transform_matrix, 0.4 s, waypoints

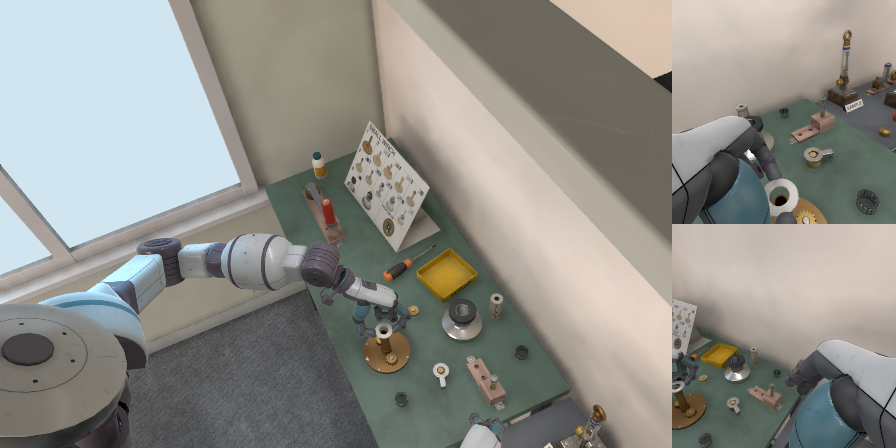R 595 -194 317, -12 45 -88, 97 26 0, 119, tips 21 -14 152, 30 130 154, 6 130 155. L 626 185 106, -10 -39 -92, -97 26 0, 23, tips 25 -28 133, 25 -87 135, 9 -55 79. Camera 399 -511 1438, 15 62 -77, 90 -40 -15
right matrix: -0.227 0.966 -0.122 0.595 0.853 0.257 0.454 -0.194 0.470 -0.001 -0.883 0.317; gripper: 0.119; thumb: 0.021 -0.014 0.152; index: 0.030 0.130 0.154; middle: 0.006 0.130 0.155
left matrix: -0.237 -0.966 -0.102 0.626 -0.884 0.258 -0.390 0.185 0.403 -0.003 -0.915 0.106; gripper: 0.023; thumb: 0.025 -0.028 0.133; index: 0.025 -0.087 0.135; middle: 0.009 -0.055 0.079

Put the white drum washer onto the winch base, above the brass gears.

right matrix: -0.226 0.966 -0.122 0.595 0.853 0.257 0.454 -0.194 0.471 -0.001 -0.882 0.316
left matrix: -0.250 -0.965 -0.075 0.625 -0.880 0.259 -0.397 0.185 0.403 -0.033 -0.915 0.075; gripper: 0.007; thumb: 0.025 -0.032 0.132; index: 0.025 -0.083 0.134
